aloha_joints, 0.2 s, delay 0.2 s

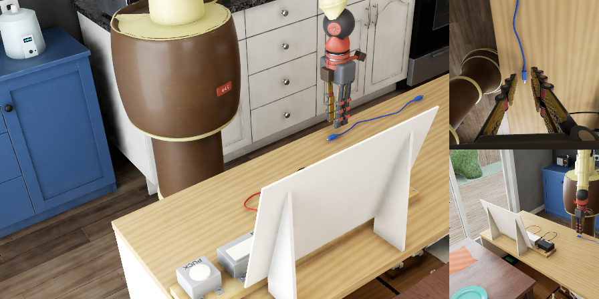R joints -16 29 42 93 -1 15 121, 504 135 69, 1 0 -100, 97 -26 1, 29. Torso joints 435. Base. Camera 1255 -1073 881, -60 60 -54, 74 67 -8
[-0.279, 0.505, 0.737, 1.622, -0.012, 0.267, 2.119, 0.22, 0.435, 0.000, 0.000, 0.000]

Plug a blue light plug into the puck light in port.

[-0.277, 0.589, 0.758, 1.565, -0.012, 0.220, 2.116, 0.22, 0.435, 0.000, 0.000, 0.000]
